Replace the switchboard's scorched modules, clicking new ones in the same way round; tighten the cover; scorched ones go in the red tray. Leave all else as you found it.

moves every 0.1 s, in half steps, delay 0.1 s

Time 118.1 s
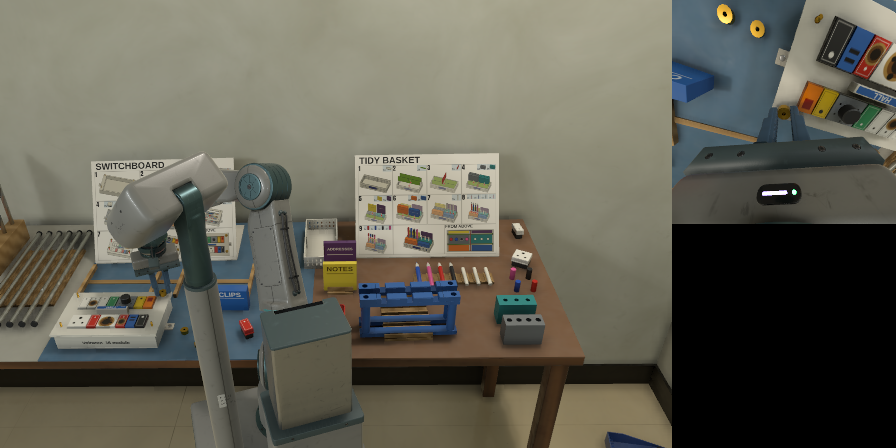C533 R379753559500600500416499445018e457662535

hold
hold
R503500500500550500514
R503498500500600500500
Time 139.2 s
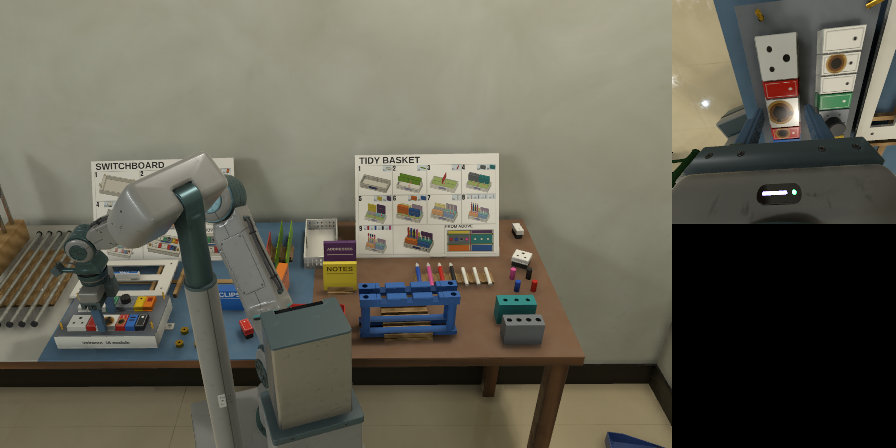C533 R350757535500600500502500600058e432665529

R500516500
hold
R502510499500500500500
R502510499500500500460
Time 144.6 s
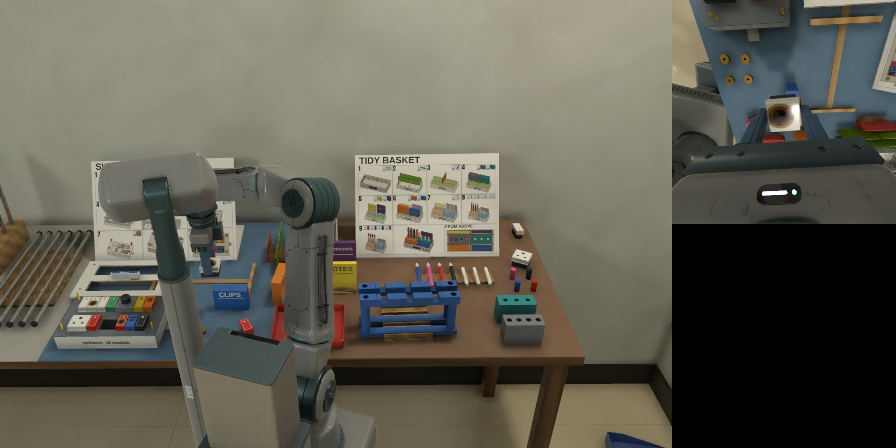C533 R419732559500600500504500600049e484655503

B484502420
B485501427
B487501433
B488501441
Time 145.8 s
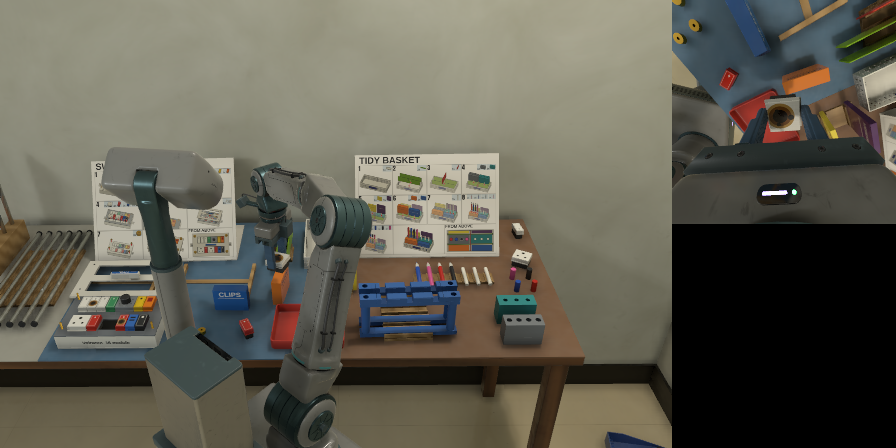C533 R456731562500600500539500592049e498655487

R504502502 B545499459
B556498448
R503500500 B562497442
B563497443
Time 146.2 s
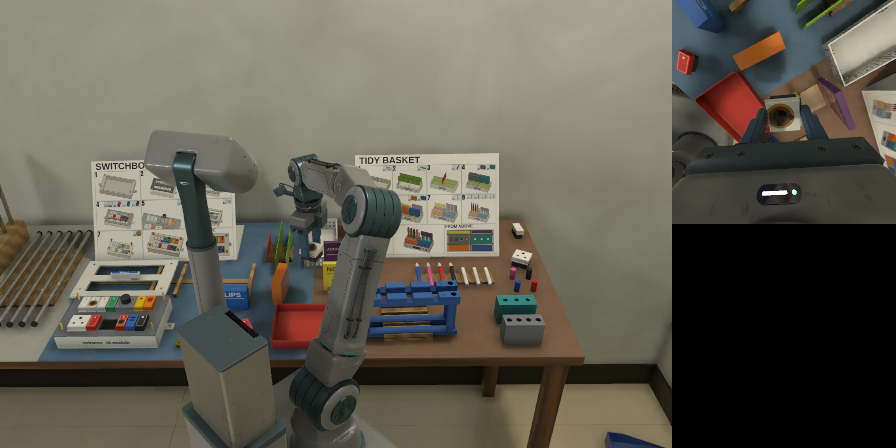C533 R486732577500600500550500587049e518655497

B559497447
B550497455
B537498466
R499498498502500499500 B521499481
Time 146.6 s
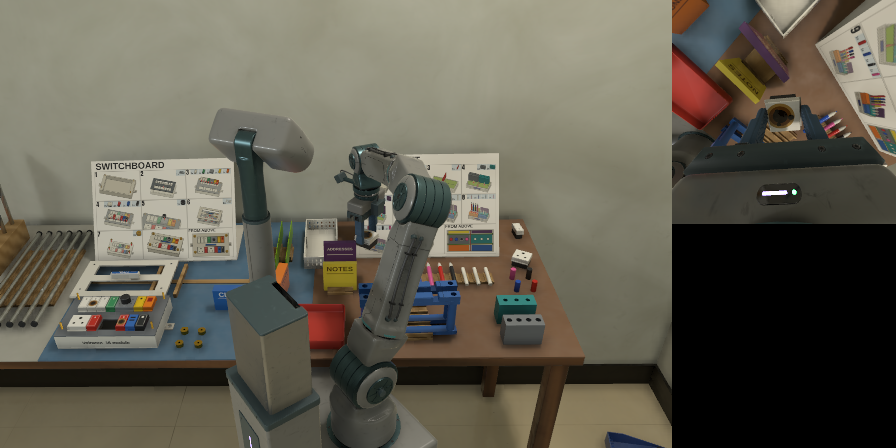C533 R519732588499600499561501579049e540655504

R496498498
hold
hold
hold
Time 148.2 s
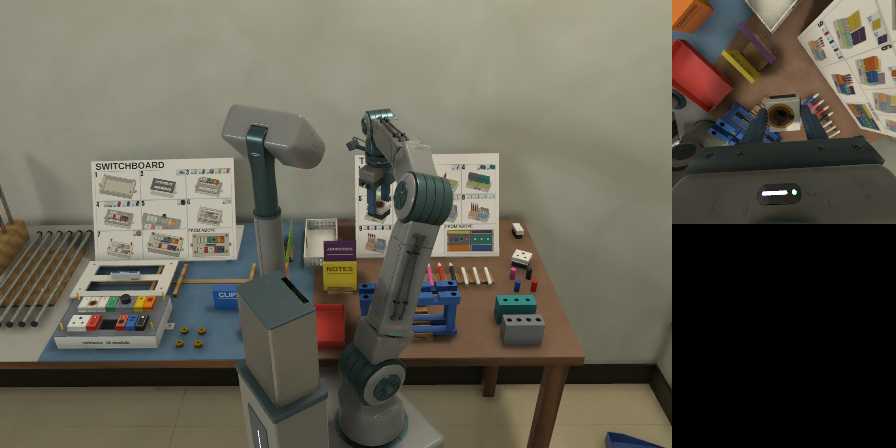C533 R521709588500600500561500579049e537653502

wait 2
R499500498
R493504498500498500500
R479510496500496500500
R467518494500492500500e479494496
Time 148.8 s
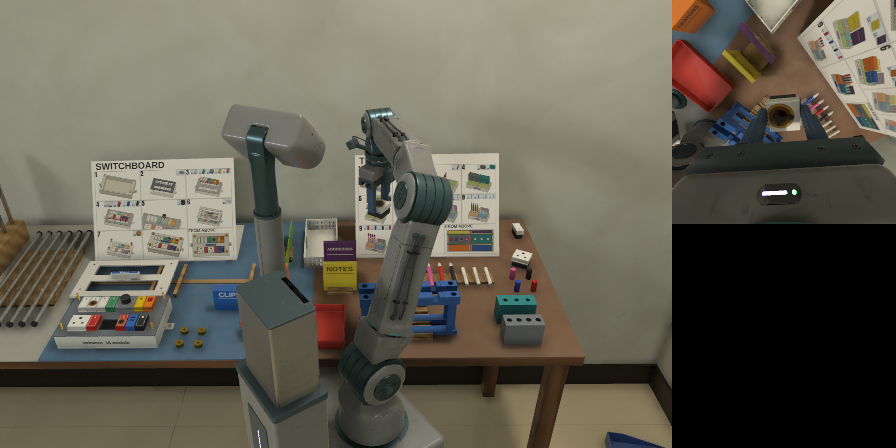C533 R520710588500600500561500579049e536652502

R453524489500488500500e462488492
R445530483500486500500e453486486
R440532479500484500500e447484482
R440532474500484500500e444486478
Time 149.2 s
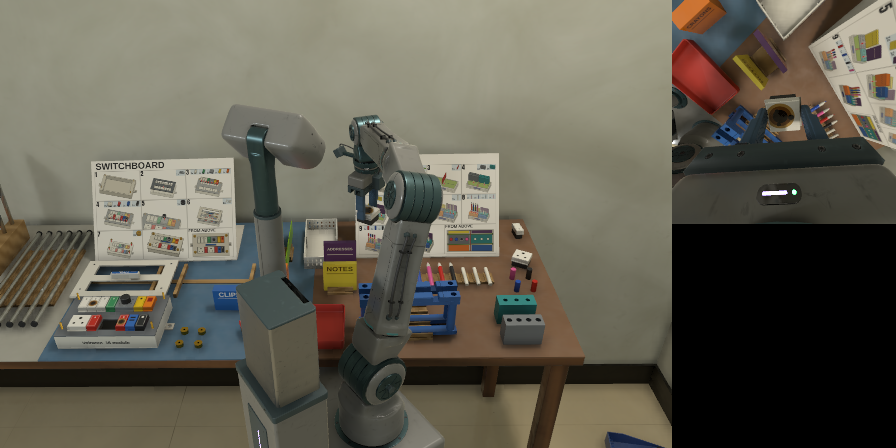C533 R511715586500600500554500584049e528650499

R441530471501484502500e443486474
R444530466501484502500e446488472
R447526463500484500500e449490469
R452524459500484500500e454492468
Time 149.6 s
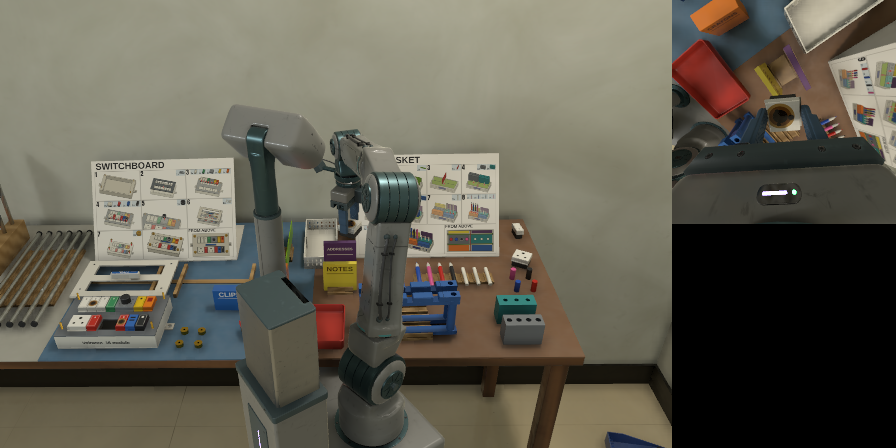C533 R499721580500600500544500590049e517647494

R453522458500486500500e460494466
R458520454500486500500e465494464
R459518453500486500500
R465516451500486500500
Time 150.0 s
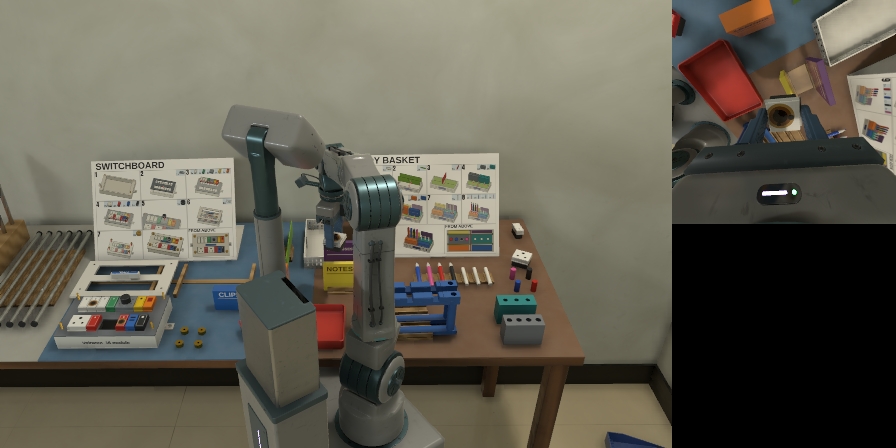C533 R490726571500600500535500594049e509646487

R468514451498486501500e484498461
R471512449498486501500e494498461
R472512446498486501500e500498459
R473512442500486500500e503498456
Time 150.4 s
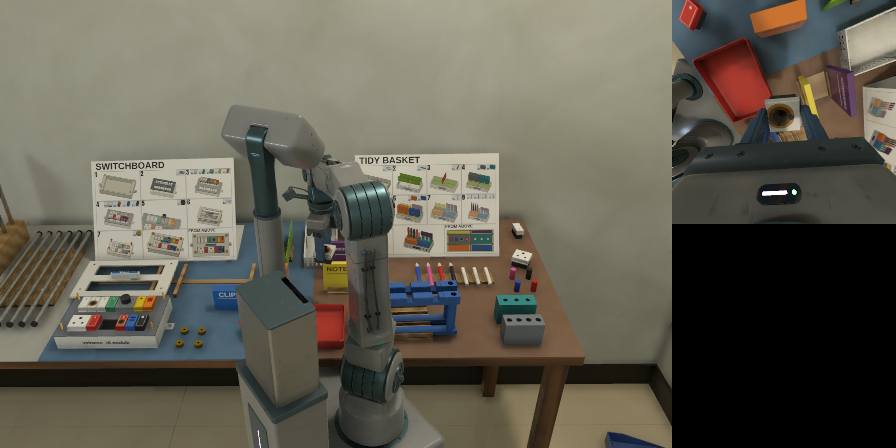C533 R484729561500600500526500597049e507646479

R480510447500488500500e509500460
R485510450500488500500e514500463
R488508450500488500500e516502466
R489508452500488500500e518502468
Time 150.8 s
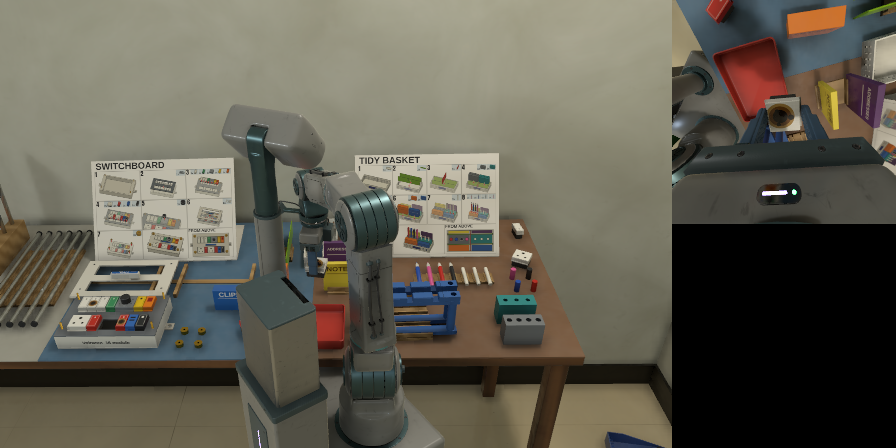C533 R480731551500600500518500598049e509646471

R490508456500490500500e521502472
R493510459500490500500e522502477
R495510463498492501500e524504478
R495508465498492501500e522504482
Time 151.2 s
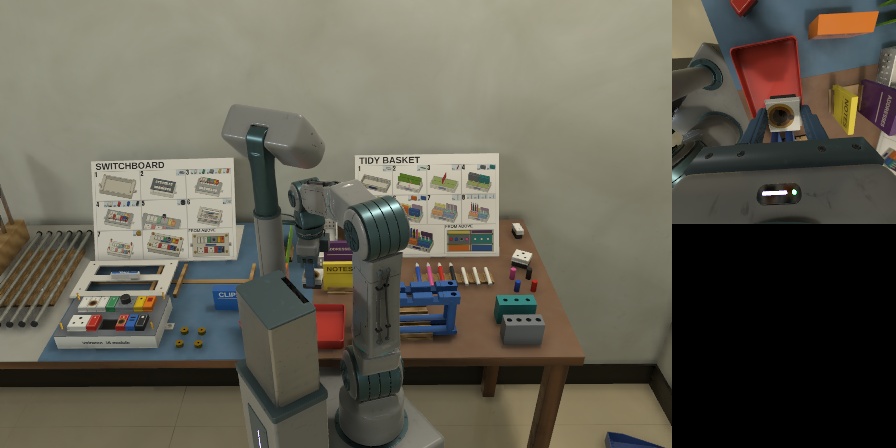C533 R478733542500600500510500599049e514646465

R496506470500492500500e521504485
R497506474500494500500e520502489
R498506478500496500500e517502492
R497504484500496500500e513502494
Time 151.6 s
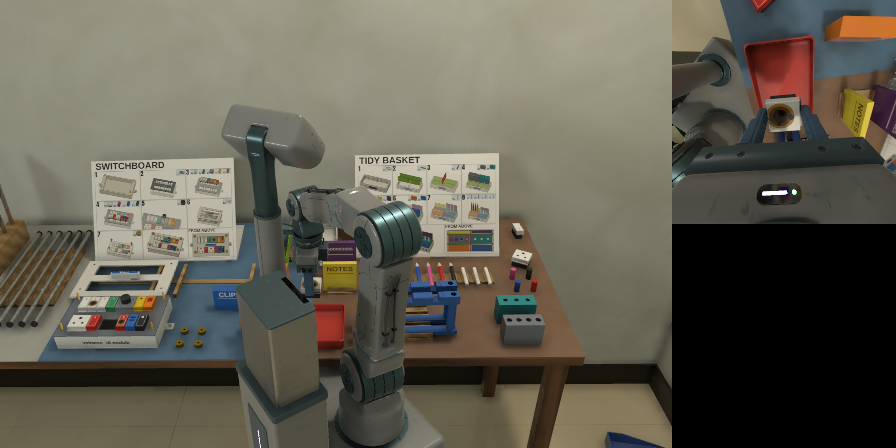C533 R477734536500600500506500600049e518647463

R500504490
R501502494
hold
hold
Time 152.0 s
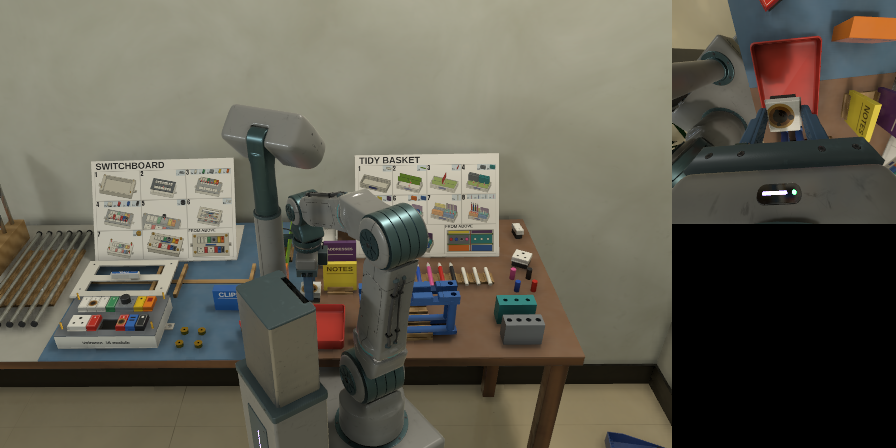C533 R477735534500600500504500600049e519647462

hold
R500512500
R500528500
R500554500
R500568500500498500500
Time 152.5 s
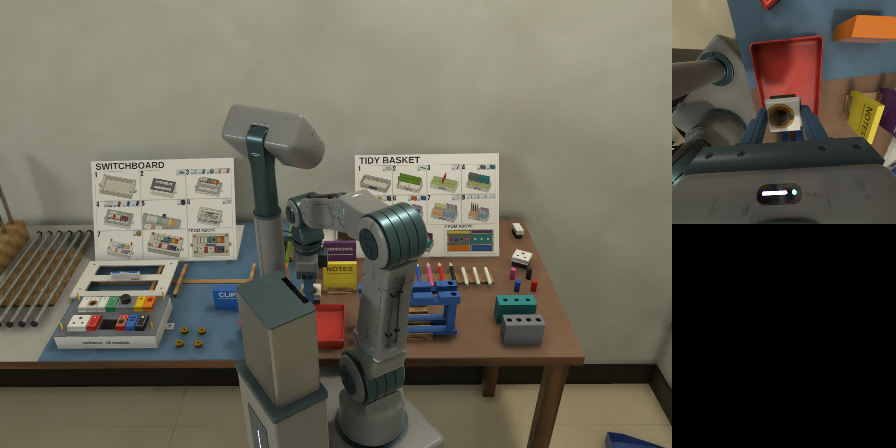C533 R477738534500600500504500600049e518647464

R500562500
R500542500
R500520500
hold
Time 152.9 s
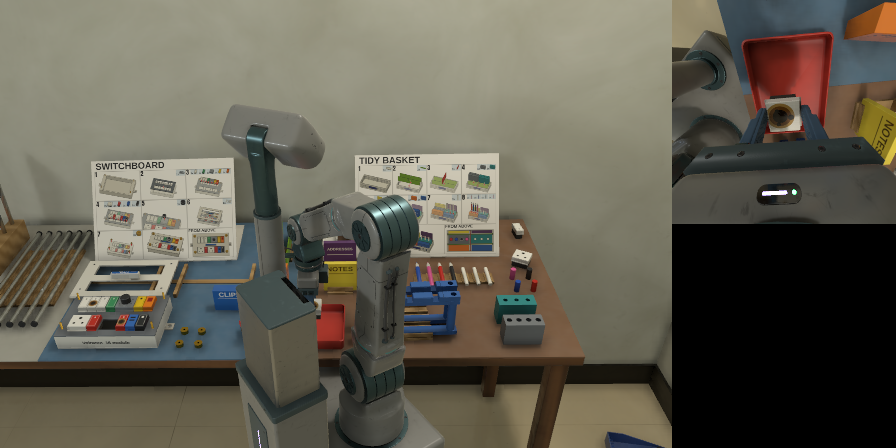C533 R477749534500600500503500600049e515646468

R500500500
hold
hold
R502514499
R504530499
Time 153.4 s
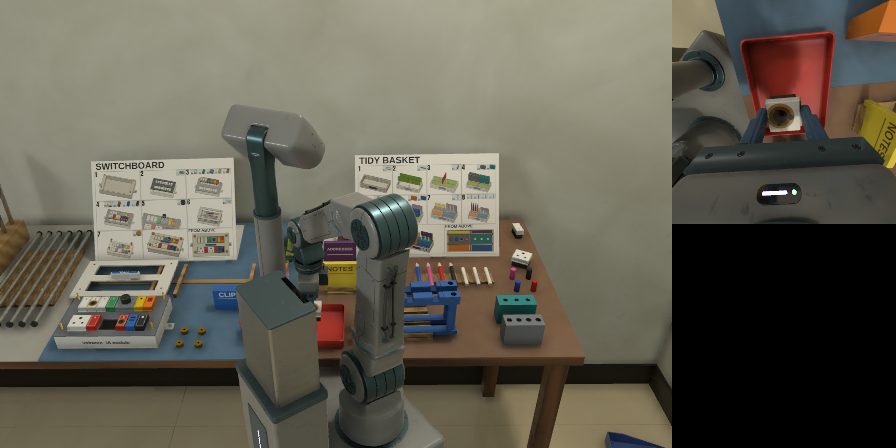C533 R477751534500600500503500600049e515646469

R504546499
R503550500
R500546500
R500536500
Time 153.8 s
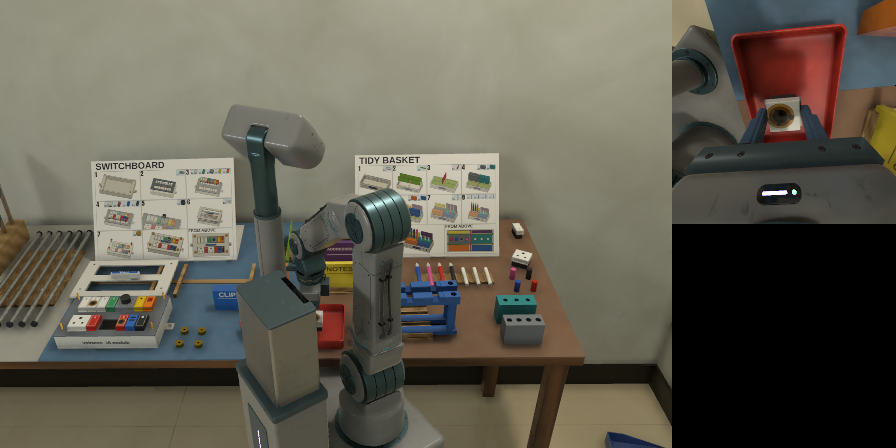C533 R478760534500600500503500600049e512646475

R500520500500502500500
R500508500500502500511
hold
hold
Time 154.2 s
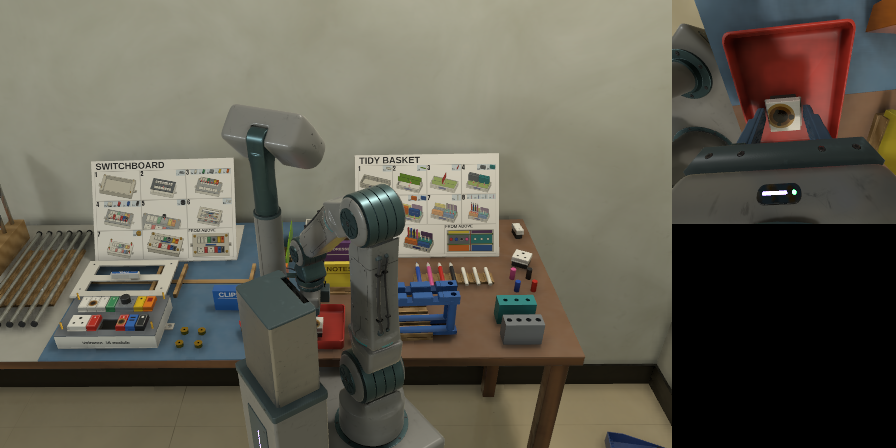C533 R478763534500600500504500600060e511646477

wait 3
R502486499
R502468499
R500442500
R501420502500500500503
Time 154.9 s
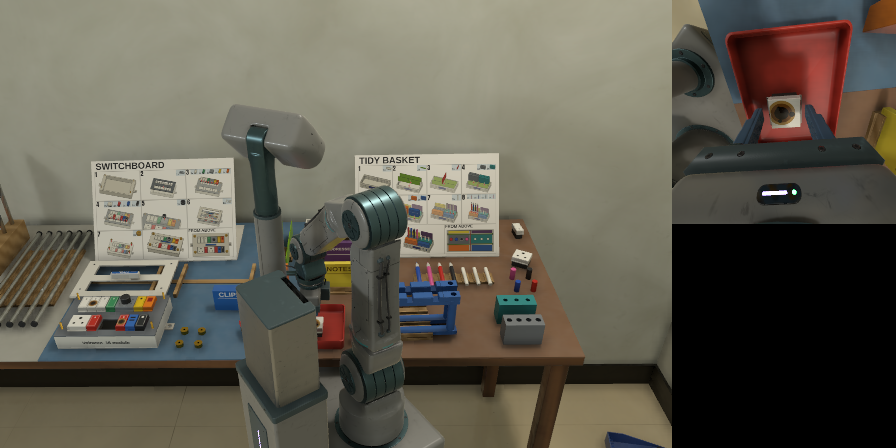C533 R478759534500600500504500600060e513646472

R519398508
R542392517500502500500e534508450
R577418535499504498500
R606454551499506498500
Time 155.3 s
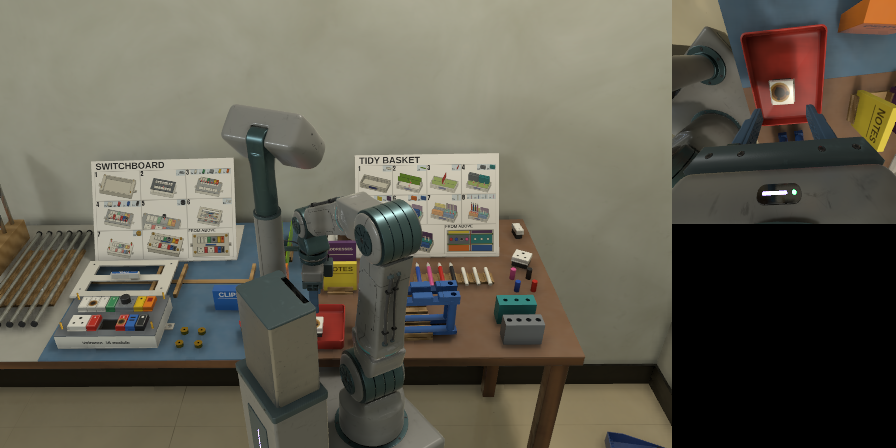C533 R483739536500600500505500600063e519647462

R625482559499508498500
R630494559500508500500
R630500559500508500500
R630502562500510497500
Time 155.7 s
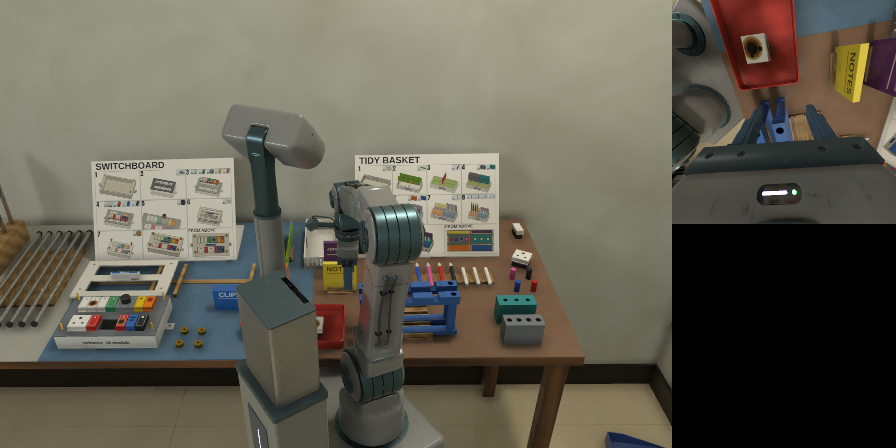C533 R507735548499600500510500599063e517646466

R630502562500512497500
R631502561500514497500
R631502561502516499500
R629502561502516499500
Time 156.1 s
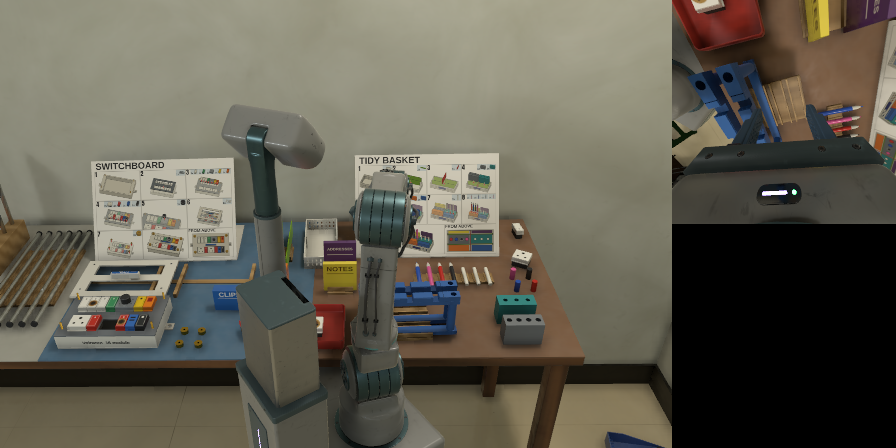C533 R533735559500600499519501598063e515646481

R629502561502518499500
R629502561500520497500
R630502562500520497500e510528618
R629500561500518500500
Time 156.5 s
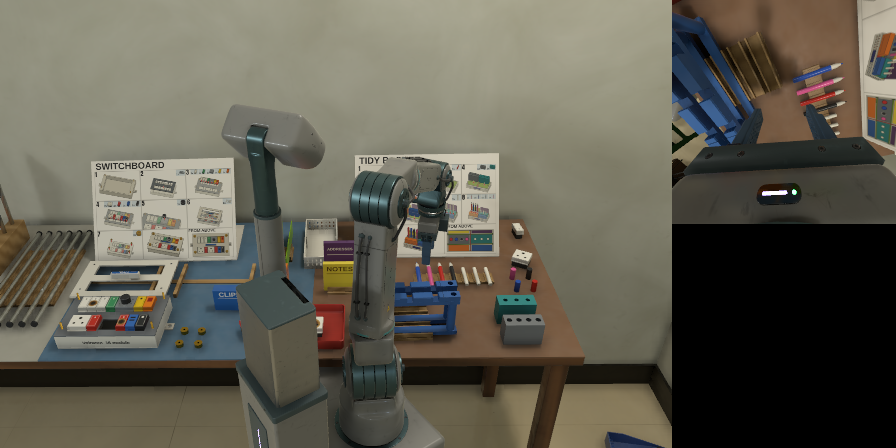C533 R558735571500600500531500595063e516649503

R627500562500516500500
R627500562502514499500
R627502562502514499500
R626500560502512499500e573570593
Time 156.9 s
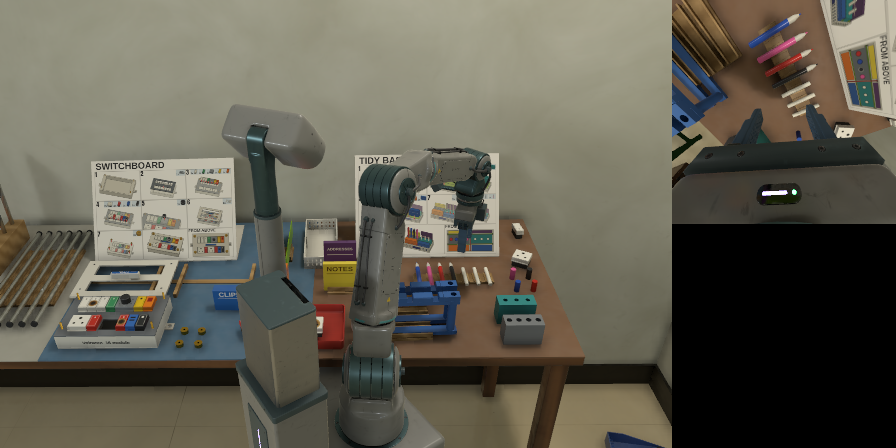C533 R584735583500600500541500591063e526660524

R626502560502512499500e584582589
R626504560500510497500
R619516558500508500500
R611528554500506500500
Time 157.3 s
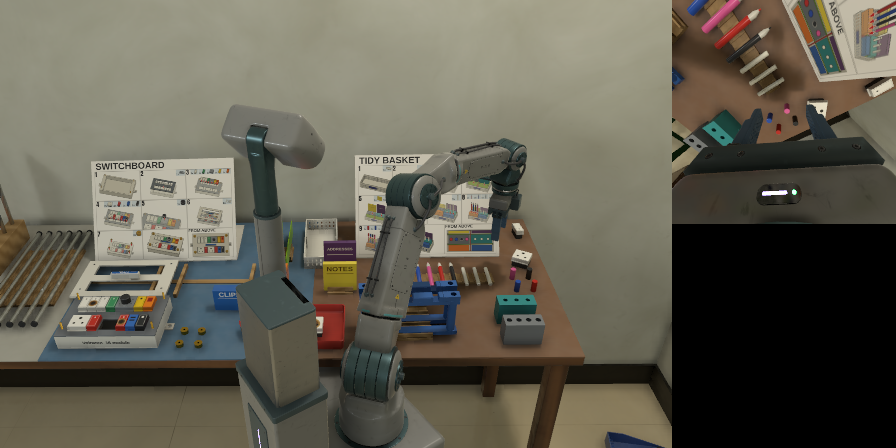C533 R610735595500600499548500588063e545678540

R584556540502506499500
R556578524
R526574513502504499500
R509554508
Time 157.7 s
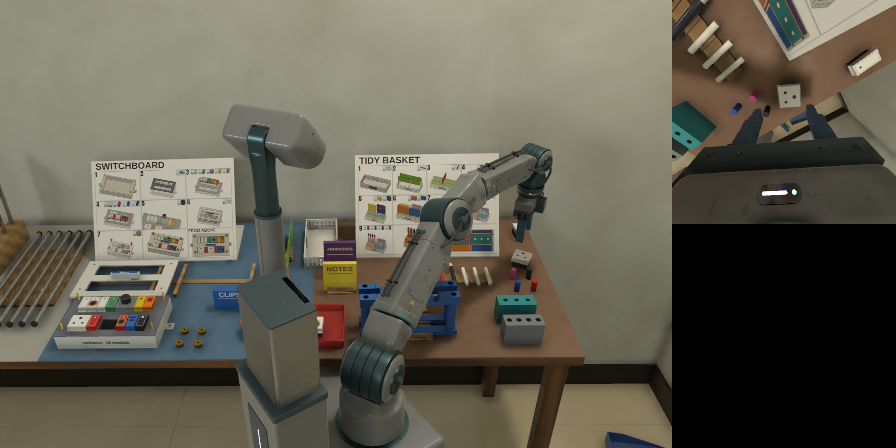C533 R625747602500600499551500586063e559694545

R500528503
hold
hold
hold
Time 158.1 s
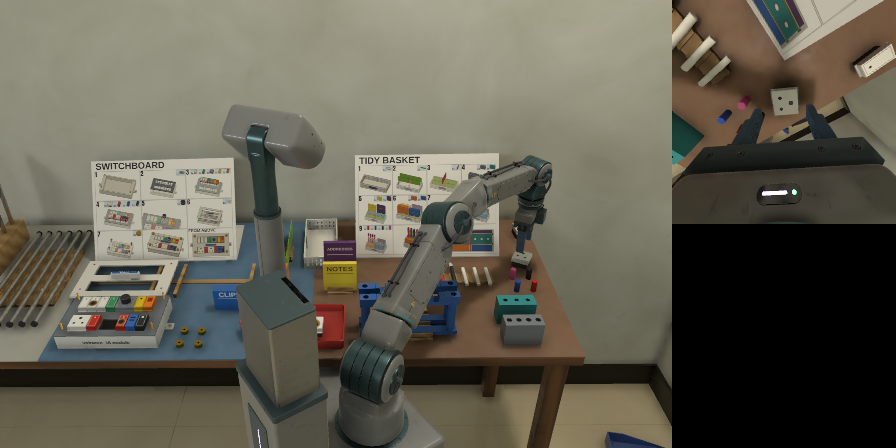C533 R625752602500600500552500585063e558694545

hold
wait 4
R502508499
R502520499500498500500
R503538500
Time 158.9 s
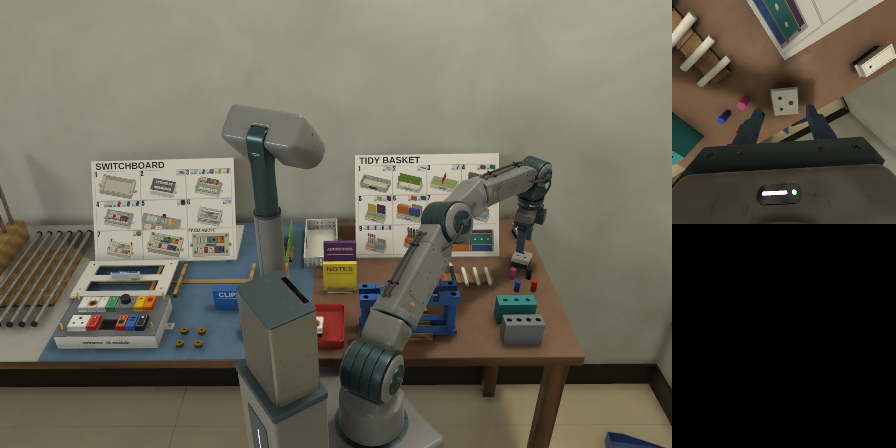C533 R626754602500600500552500585063e558694545

R503548503e496512511
R501546502e496512511
R500532500e496508508
R502516499
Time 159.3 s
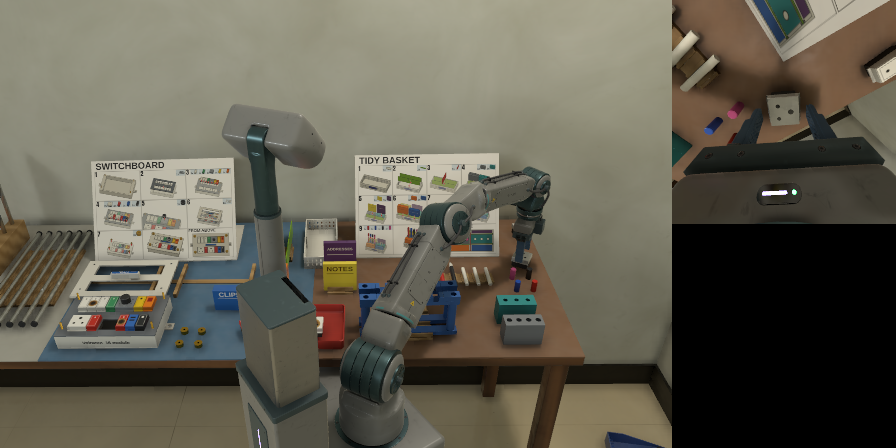C533 R626762602500600500551500586063e558696547

hold
hold
hold
R500498500500500500460
R500498500500500500460
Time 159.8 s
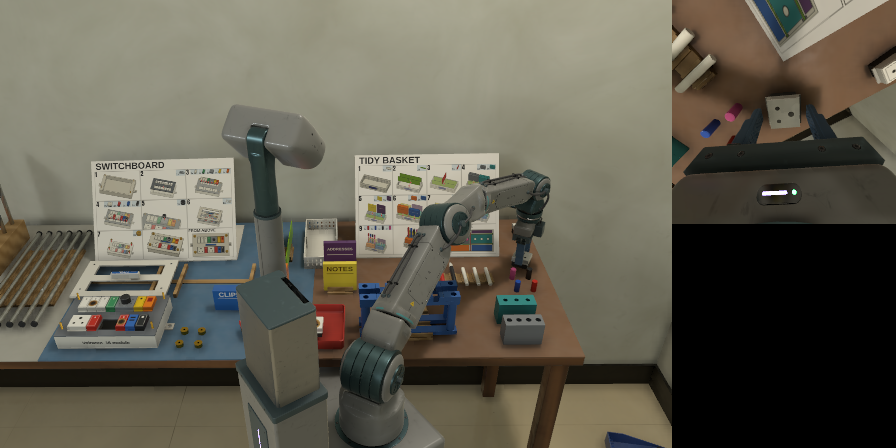C533 R626763603500600500551500586061e558697547

R500500500500500500460
R500500497500500500490
R499500498500500500490
R500500500500500500490
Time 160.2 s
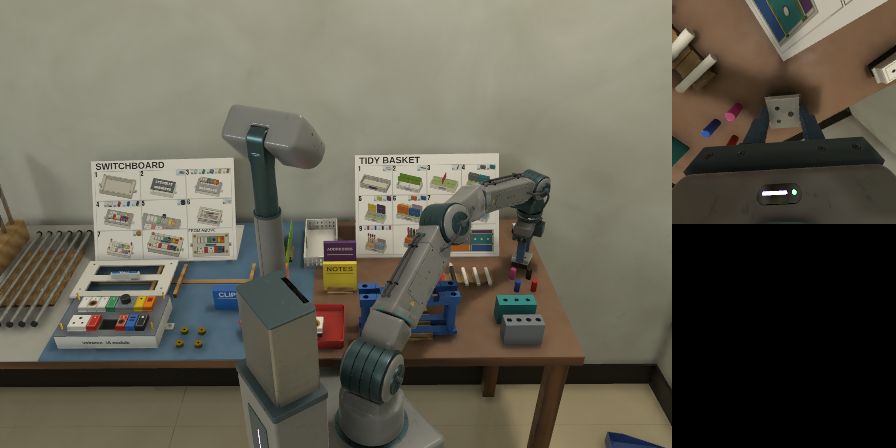C533 R626763602500600500551500586043e558696547

hold
hold
R500500500
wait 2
R500486500
R500468500
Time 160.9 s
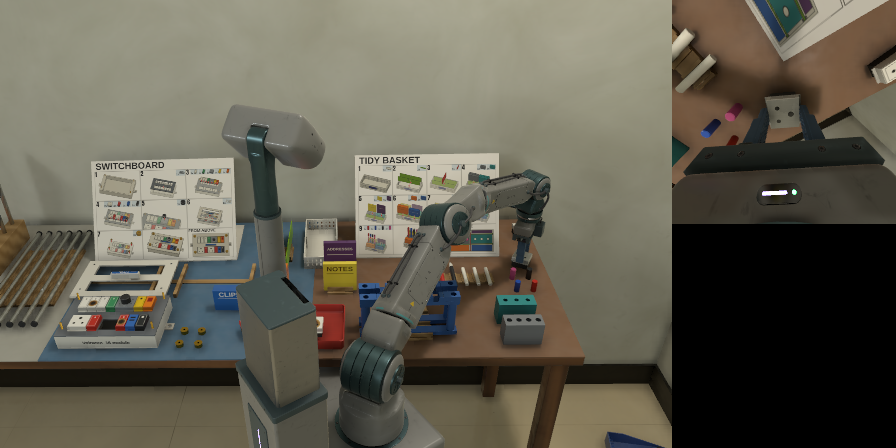C533 R626763603500600500551500586043e558696547

R499434498
R496408498500498500500
R487384497
R472378494501498502500
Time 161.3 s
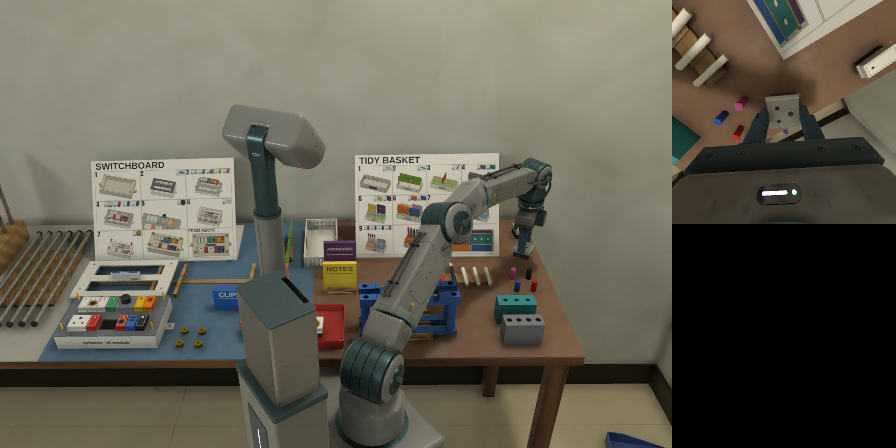C533 R625749603501600500551500586043e559694544

R436400490501496502500
R401432485e402406481
R372466485500494500500
R366488480499494498500
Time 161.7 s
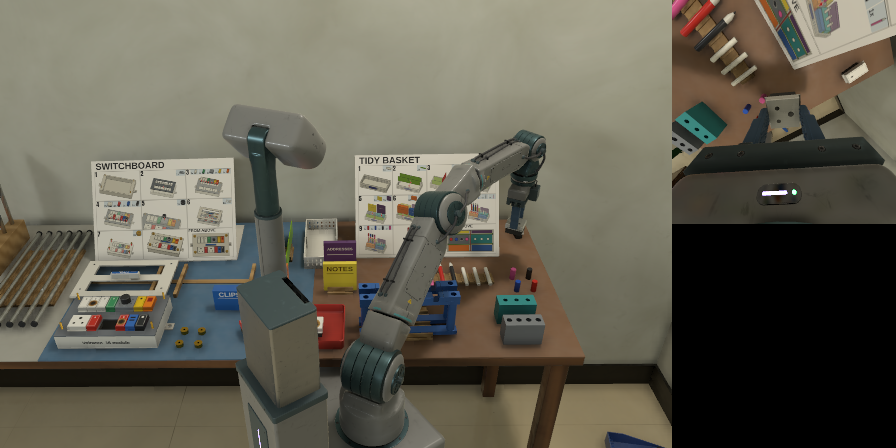C533 R611731601500600501549499587043e543677540

R363500480498492501500
R362500478498492501500
R363500480498492501500
R360500479500490500500e423448439
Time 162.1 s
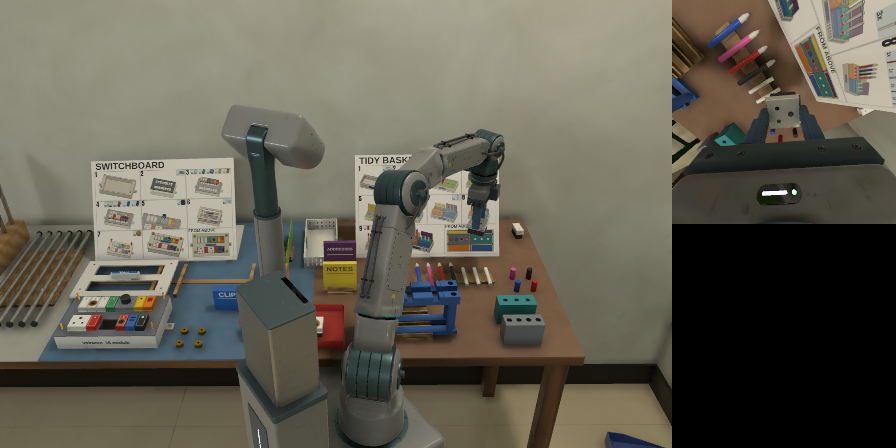C533 R583731597500600500544500590043e524662529

R360500482500490500500e433456439
R360500482498488501500e444462437
R361500481498488501500e457468437
R361500481498488501500e461474439
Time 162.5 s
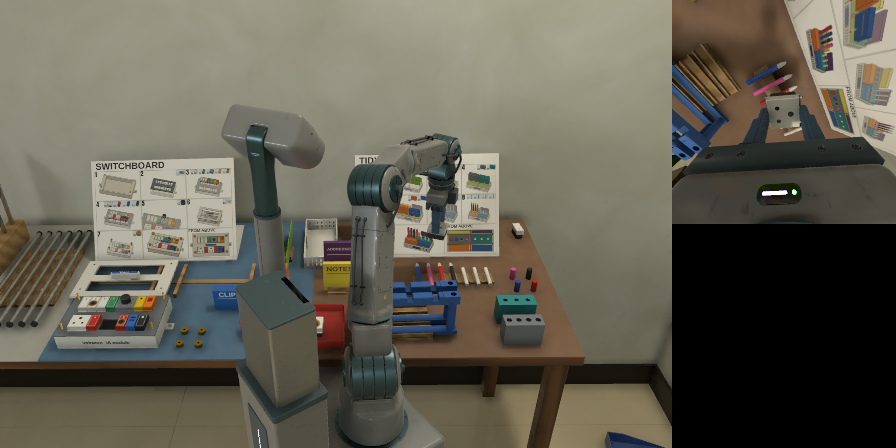C533 R555731594501600500537500593043e512654516

R358500481501490502500e468478441
R360498482501490502500
R360498482498492501500
R361500481498492501500
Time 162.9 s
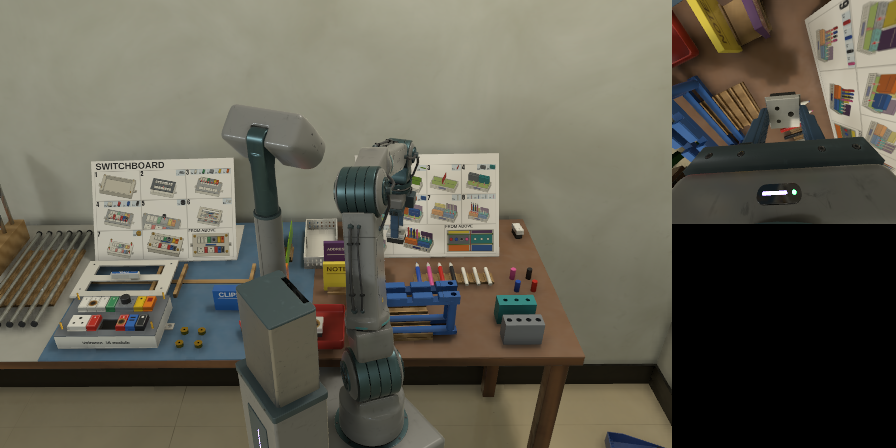C533 R527730590500600501530499595043e506650506

R361500481498492501500
R360500479500494500500
R360500482500496500500
R360500482500496500500
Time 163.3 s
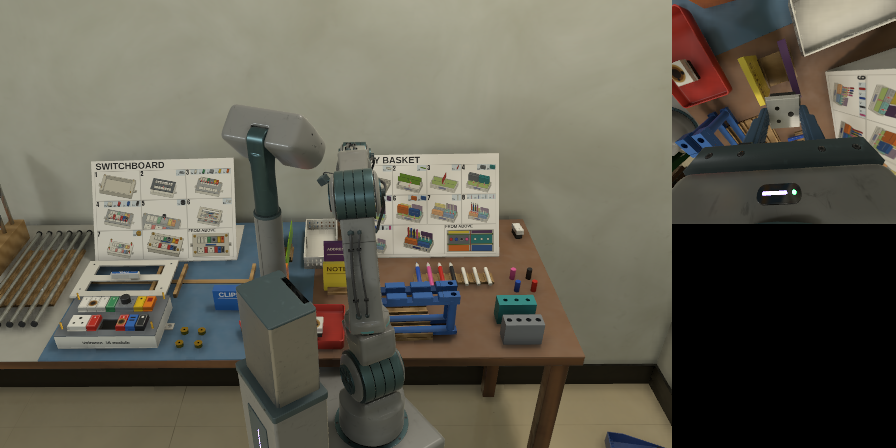C533 R499731586501600500526500597043e502649501

R361502481501496502500
R367508482e461506503
R396524486500498503500
R431542491
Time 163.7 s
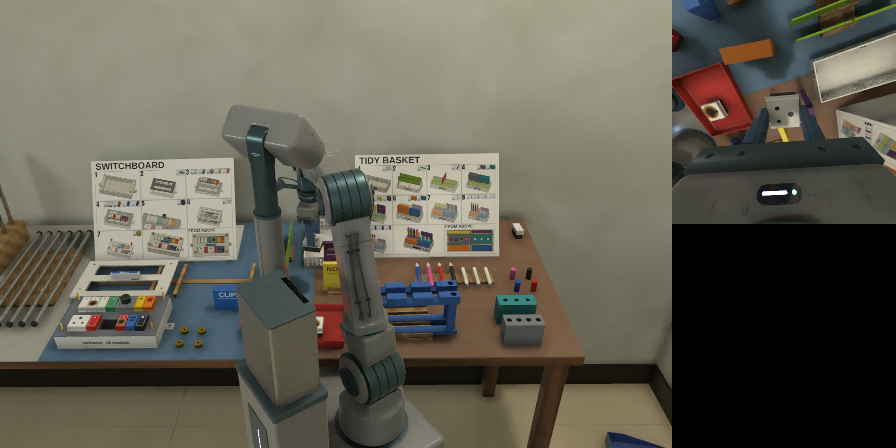C533 R472732583501600500524500597043e495650501

R469548497
R492538499500500500500
R502522499
hold
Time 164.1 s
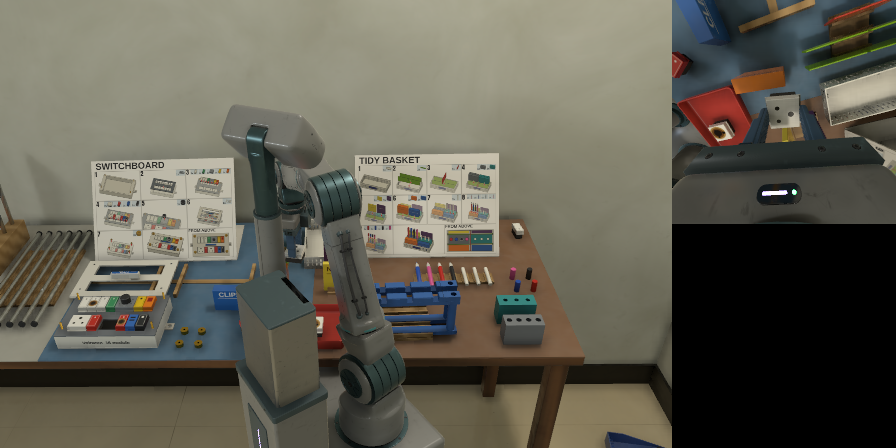C533 R466740582500600500523500597043e493652504

R500500500
hold
hold
hold
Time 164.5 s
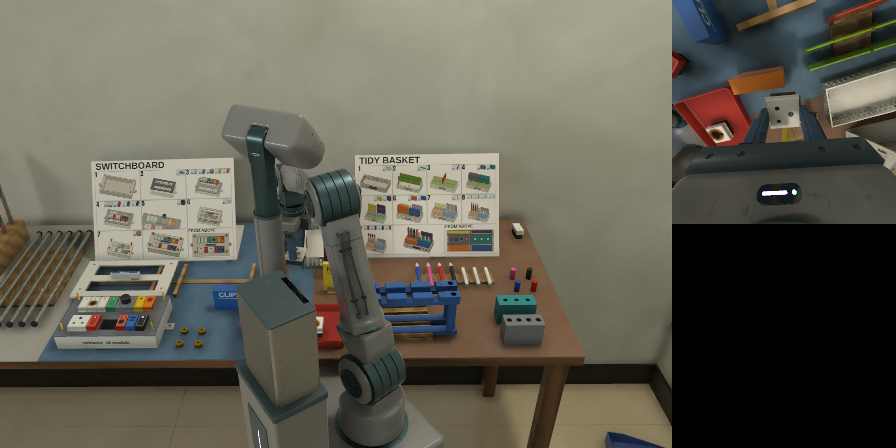C533 R466741582500600500523500597043e493652504

B499500499
B495500499
B487500498
B476500495
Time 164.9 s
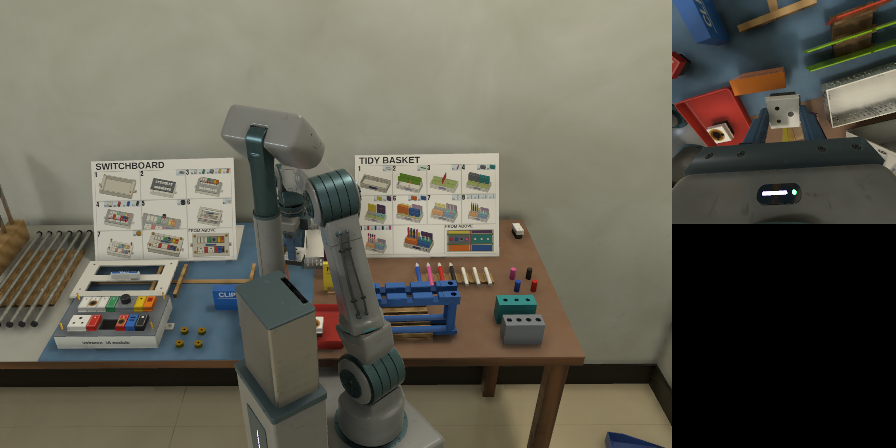C533 R463741581500600500523500597043e491652503

B464501489
B454501484
B446502482
B439502483
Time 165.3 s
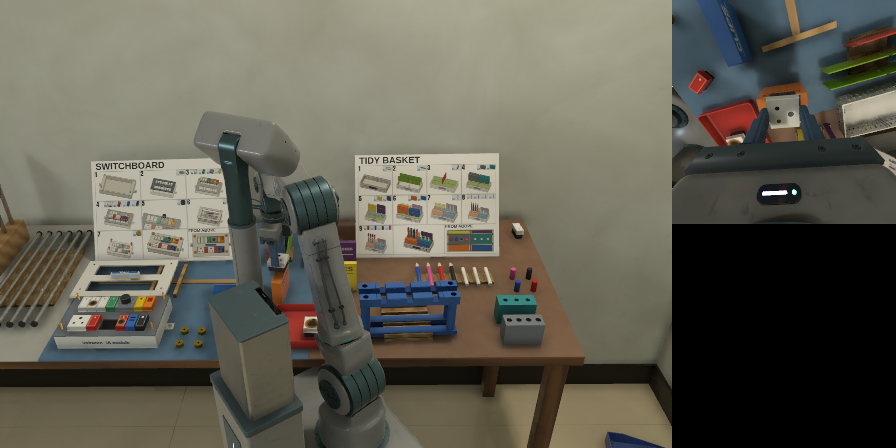C533 R450740572500600500523500597043e477652494

B433503482
B429503484
B427503485
B426503487
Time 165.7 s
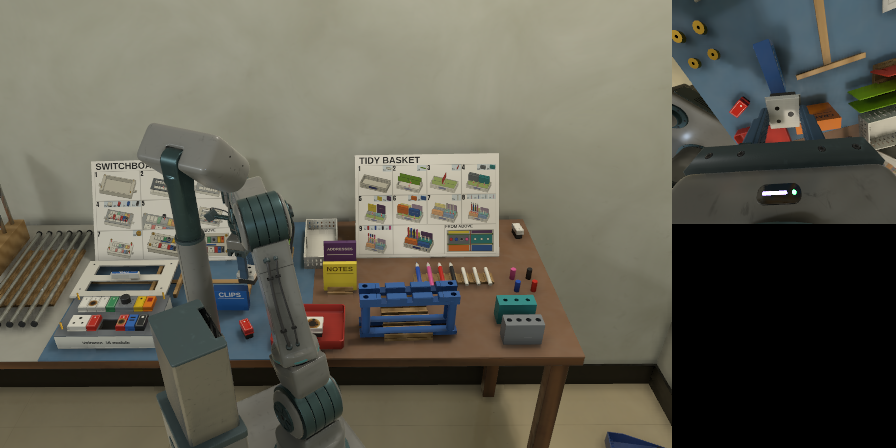C533 R431740559500600500527500596043e455652480

B426503489
B429503490
B433503493
B439502495
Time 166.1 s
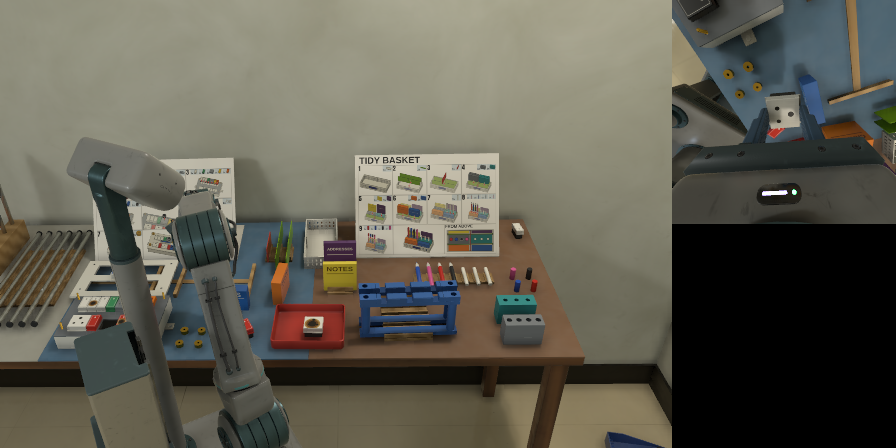C533 R410740547500600500531500595043e431652466

B446502497
B456502498
B465502498
B476502500
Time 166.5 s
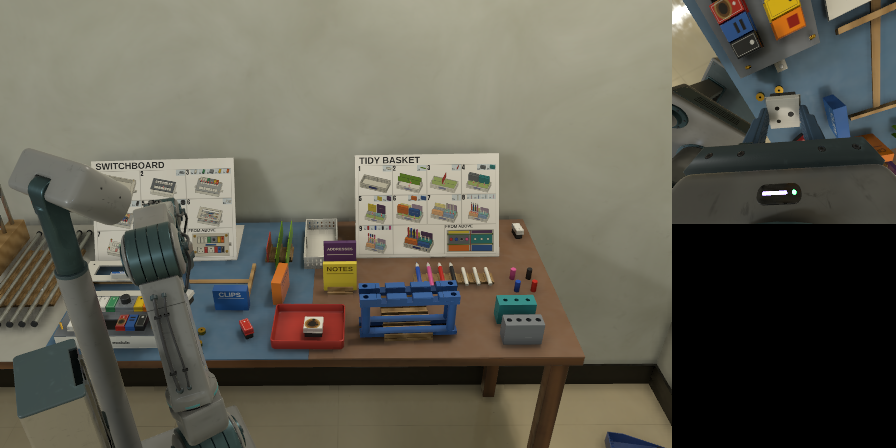C533 R395740538500600500532500595043e415652458

B486501502
hold
hold
hold
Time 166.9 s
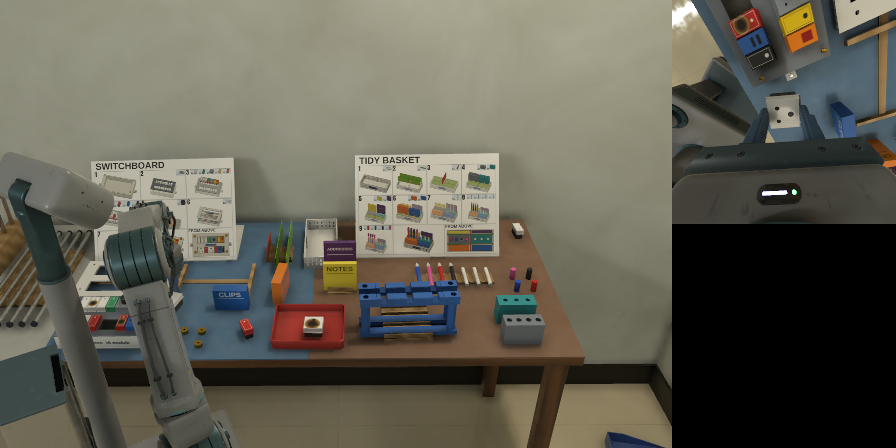C533 R391740537500600500532500595043e411652456

hold
hold
R489500499500498500500 B500500500
R475500497500494500500
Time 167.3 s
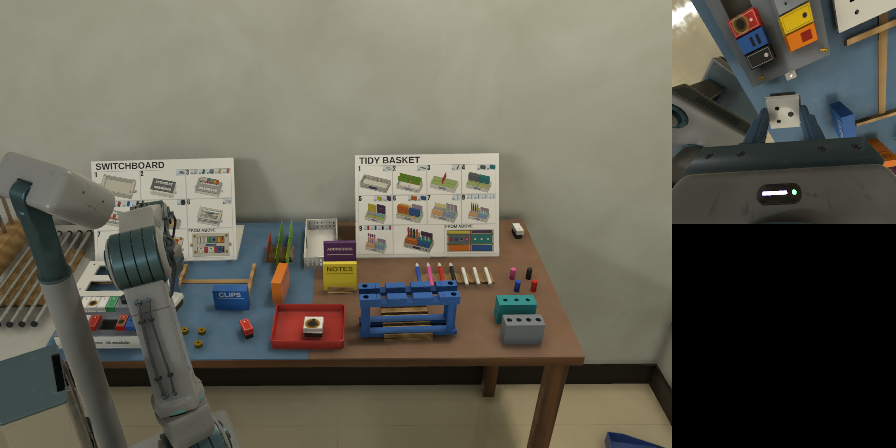C533 R391740537500600500532500595043e411652457

R449500497500488500500
R428500497500482500500
R402500497500474500500
R385500495500470500500
